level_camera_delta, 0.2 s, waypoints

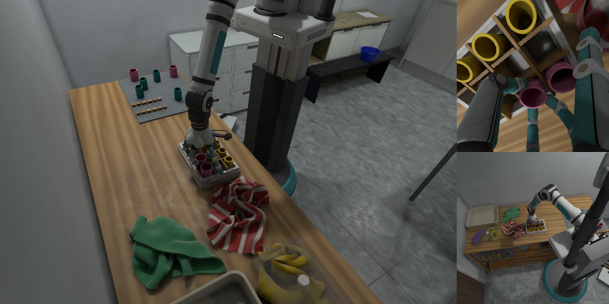R -70 698 712, 0 100 0, -88 0 -47, 37, tips 0 -25 146, 100 -33 140, 16 22 146, -16 22 146, -89 -29 145. Base. Camera 769, 3 68 73, 100 -5 0

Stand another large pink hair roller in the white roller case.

R500500500501499500499t500499500i500500501m500501500r499500500l499500500 B500500500
